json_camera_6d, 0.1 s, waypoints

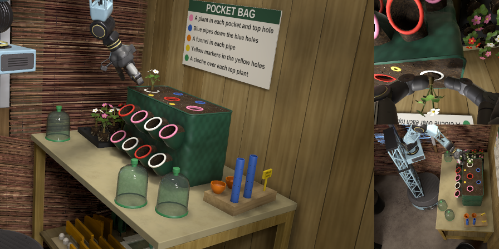R -208 -180 1913, 46 75 47, -41 -30 86, 26, tips 0 -26 158, 30 124 157, 0 23 160, -30 122 159. Camera 682, 11 -96 -27
{"arm": {"position": [-0.208, -0.180, 1.913], "rotation": [-0.792, 0.587, -0.170, -0.407, -0.298, 0.864], "gripper": 0.026, "thumb": [0.000, -0.026, 0.158], "index": [0.030, 0.124, 0.157], "middle": [0.000, 0.023, 0.160], "ring": [-0.030, 0.122, 0.159]}}

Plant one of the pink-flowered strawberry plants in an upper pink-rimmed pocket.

{"arm": {"position": [-0.267, -0.186, 1.960], "rotation": [-0.859, 0.496, -0.125, -0.311, -0.313, 0.897], "gripper": 0.026, "thumb": [0.000, -0.025, 0.158], "index": [0.030, 0.124, 0.158], "middle": [0.000, 0.024, 0.160], "ring": [-0.030, 0.124, 0.157]}}
